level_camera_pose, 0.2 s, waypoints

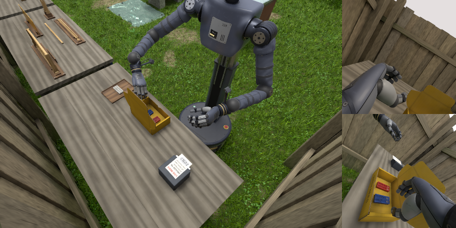R -158 872 817, -1 96 -29, 35 -27 -89, 41, tips 15 19 124, 21 74 125, 4 74 126, -12 75 122, -28 77 109. L 111 768 592, -96 22 18, 23 26 94, 40, tips 15 -20 124, 21 -74 125, 4 -75 126, -12 -75 122, -27 -77 109. Base. Camera 1005, 1 79 61, 100 -1 0
R461718454499596471535473411041t500500500i500500500m500500500r500500500l500500500 L528692398404522518523526594040t500500500i500500500m500500500r500500500l500500500 B500500500

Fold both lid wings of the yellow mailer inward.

R455714460514592463504462407041 L523694395406527520526523594040
